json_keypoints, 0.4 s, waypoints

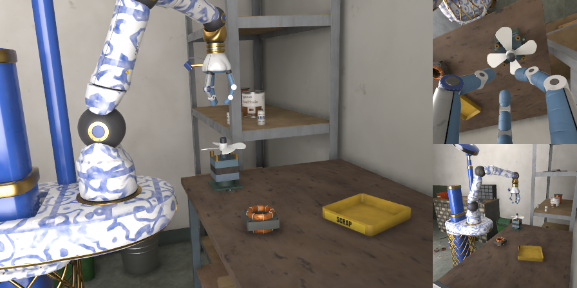R 411 236 293, 0 -1 -100, 76 65 0, 33, tips 0 -25 146, 22 12 147, -21 12 146. Base. Camera 117 -959 420, 22 95 -21, 97 -24 -5
{"arm": {"points": [410.6, 236.3, 413.0, 390.5, 218.4, 293.0, 431.3, 252.9, 292.9], "thumb": [0.0, -24.7, 146.5], "index": [21.7, 12.3, 146.8], "middle": [-21.2, 12.4, 146.5]}, "base": [0.0, 0.0, 0.000]}

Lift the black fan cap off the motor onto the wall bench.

{"arm": {"points": [424.6, 250.1, 307.6, 404.3, 232.1, 187.6, 445.3, 266.9, 187.5], "thumb": [0.0, -24.8, 146.5], "index": [22.2, 12.4, 146.2], "middle": [-21.2, 12.4, 146.2]}}
